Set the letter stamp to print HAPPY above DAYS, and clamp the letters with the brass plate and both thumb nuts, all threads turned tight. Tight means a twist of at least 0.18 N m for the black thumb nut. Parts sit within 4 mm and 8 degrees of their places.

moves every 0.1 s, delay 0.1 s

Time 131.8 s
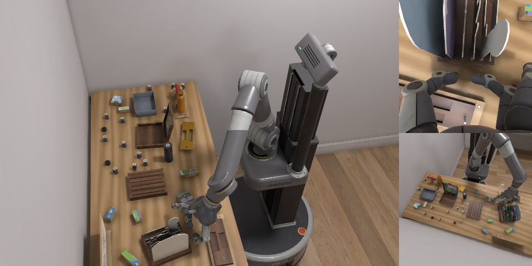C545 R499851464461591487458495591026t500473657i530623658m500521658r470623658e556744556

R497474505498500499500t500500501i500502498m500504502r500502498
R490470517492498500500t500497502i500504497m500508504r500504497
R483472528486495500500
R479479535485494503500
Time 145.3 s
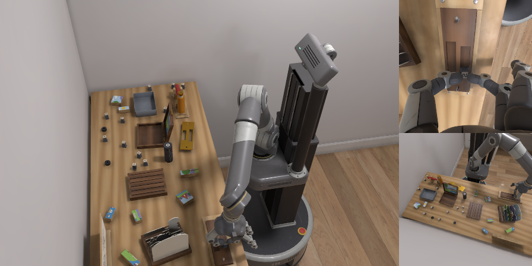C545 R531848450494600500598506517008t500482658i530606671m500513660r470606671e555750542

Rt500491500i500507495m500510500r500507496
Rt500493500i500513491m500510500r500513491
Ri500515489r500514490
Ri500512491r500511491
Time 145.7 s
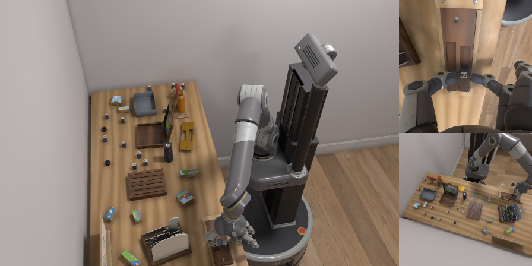C545 R531848450494600500598506517025t500475658i530614665m500522660r470614666e555750542

Ri500507494r500508494
Ri500504496r500505496
Ri500503498
R500499501
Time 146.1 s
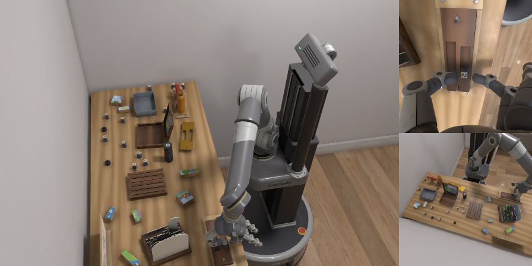C545 R531848450494600500598506517028t500473658i530623658m500525660r470624657e555750542

R500494501
R500489501
R498486502499501500500
R495486505497502501500
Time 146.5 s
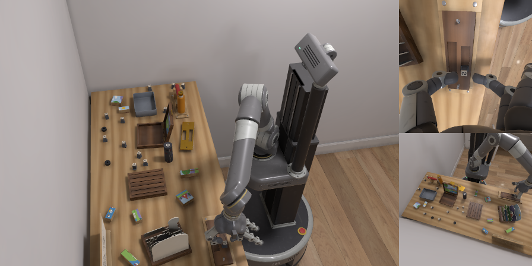C545 R531845451494600500598506517028t500473658i530625657m500525660r470624657e556749543

R490489512491509502500
R486492517485516503500
R483494520483521503500
R483496521482524501500
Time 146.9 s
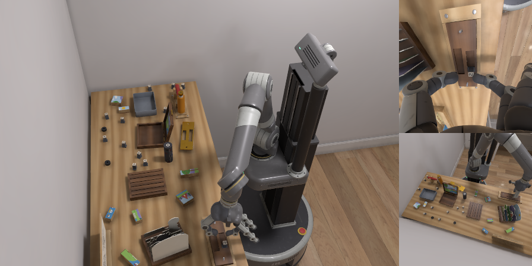C545 R526840456489598485599511498028t500473658i530625657m500525660r470624657e561744554

R483498521482525500500
R483498521483525499500
R483498520484525498500
R482499521485526497500
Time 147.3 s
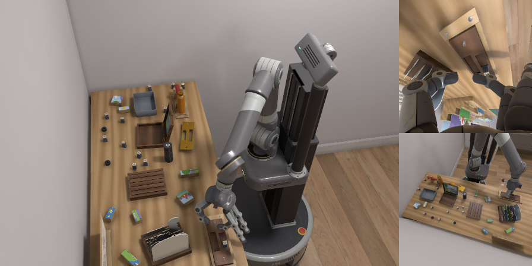C545 R518839465480592465591504458028t500473658i530625657m500525660r470624657e571739569

R483499521485526496500
R483499521484525495500
R482499521485525494500
R482500521486526493500
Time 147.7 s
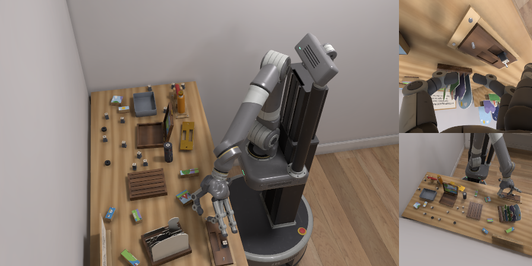C545 R510839474470584454567484427028t500473658i530625657m500525660r470624657e579738578

R482500520486526492500
R482500521486525491500
R481500521487525491500
R481500521487526490500
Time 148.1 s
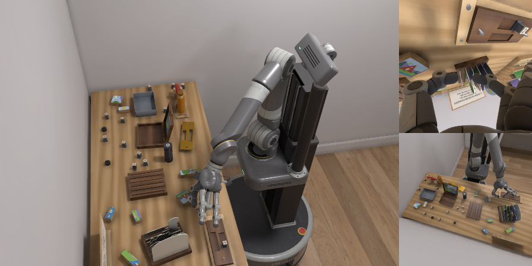C545 R502839483461578450530460414028t500473658i530625657m500525660r470624657e584738583

R481499520488526489500
R481499520489525489500
R480500520489525489500
R480500520488525488500
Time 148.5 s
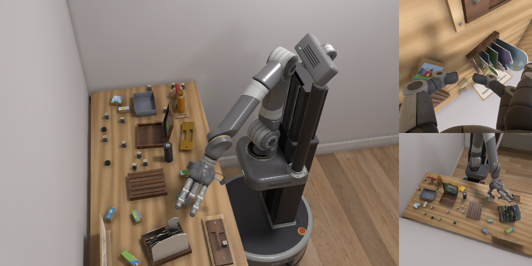C545 R493838492455576453487442419028t500473658i530625657m500525660r470624657e587738583

R480499520488526488500
R480499520488526489500
R480499520488525490500
R480500520488525490500
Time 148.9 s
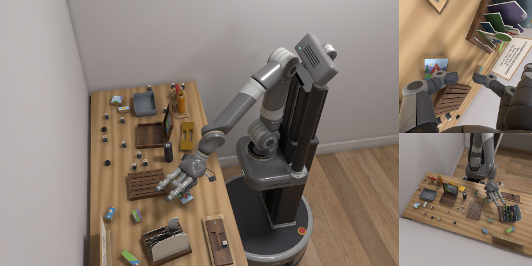C545 R484838501450575457448435445028t500473658i530625657m500525660r470624657e588738582

R480500520488526490500
R480500520487526490500
R479499520487525490500
R479499520487525490500
